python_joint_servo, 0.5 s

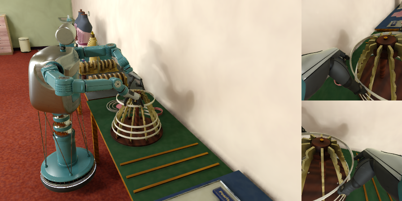R joints 110 61 -106 97 -96 44 -133, 591 -280 276, 0 34 -94, 100 -2 -1, 69, tips 16 -9 123, 15 107 123, 6 43 74. L joints 105 18 -99 88 63 -56 88, 595 -24 275, -1 -34 -94, -100 1 1, 70, tips 15 9 123, 15 -107 123, 6 -43 75. Torso joints 279. Base. Camera 658 -1591 950, 3 90 -44, 100 -1 4
right.servo_j([1.921, 1.069, -1.847, 1.689, -1.671, 0.764, -2.316])
right.gripper.move(0.069)
right.move_thumb(0.016, -0.009, 0.123)
right.move_index(0.015, 0.107, 0.123)
right.move_middle(0.006, 0.043, 0.074)
left.servo_j([1.830, 0.312, -1.728, 1.535, 1.100, -0.982, 1.531])
left.gripper.move(0.070)
left.move_thumb(0.015, 0.009, 0.123)
left.move_index(0.015, -0.107, 0.123)
left.move_middle(0.006, -0.043, 0.075)
torso.move(0.279)
base.move(0.000, 0.000, 0.000)

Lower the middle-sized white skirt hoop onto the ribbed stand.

right.servo_j([1.742, 1.002, -1.871, 1.563, -1.731, 0.583, -2.342])
right.gripper.move(0.064)
right.move_thumb(0.019, -0.007, 0.124)
right.move_index(0.017, 0.103, 0.125)
right.move_middle(0.006, 0.044, 0.075)
left.servo_j([1.666, 0.248, -1.767, 1.396, 0.951, -0.865, 1.547])
left.gripper.move(0.067)
left.move_thumb(0.018, 0.008, 0.123)
left.move_index(0.018, -0.110, 0.121)
